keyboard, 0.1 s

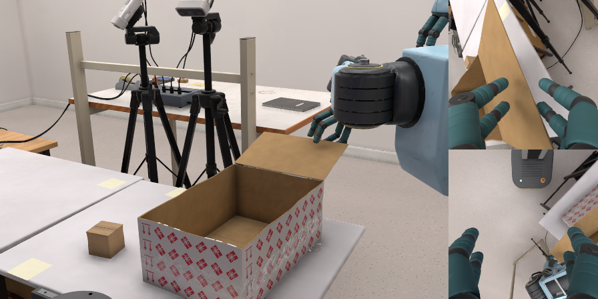R 505 149 1128, 0 100 0, -98 0 -20, 112, tips 19 -66 131, 19 66 131, -19 66 131, -19 -66 131. L 266 421 1346, -66 75 -2, 69 62 37, 38, tips 19 28 131, 19 -27 131, -19 -27 131, -19 27 131. Camera 640, -1 31 95, 100 3 0

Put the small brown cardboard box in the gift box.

L> a4 r18 w6 i2 q2 z57 thumb 0 11 0 index 0 -12 0 middle 0 -12 0 ring 0 12 0
